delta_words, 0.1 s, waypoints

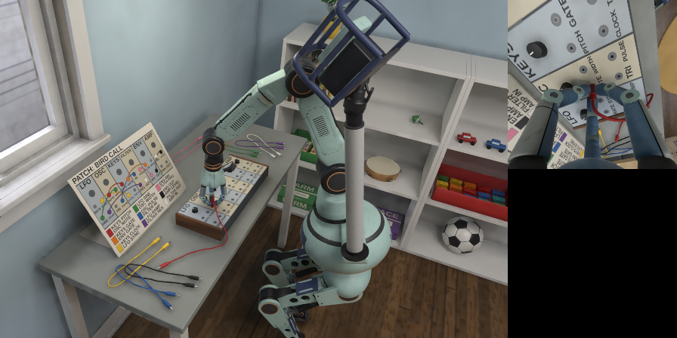R -82 966 1144, 0 100 0, 20 0 -98, 9, tips 0 -12 146, 11 7 146, -12 7 146. Base. Camera 1787, 4 58 81, 100 -7 0

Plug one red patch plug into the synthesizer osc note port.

R up 38 tipleft 1 open 2t500498500i500500499m500500499 B500500500
